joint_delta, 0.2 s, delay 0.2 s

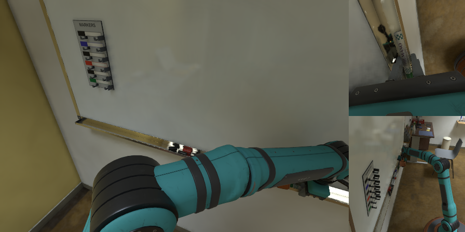R joints 28 21 82 14 66 -142, 838 -350 879, 28 10 -96, -90 -33 -29, 21. Camera 221 -278 1432, 63 58 -52, 69 -73 1

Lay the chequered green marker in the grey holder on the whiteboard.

R502475491509523500479
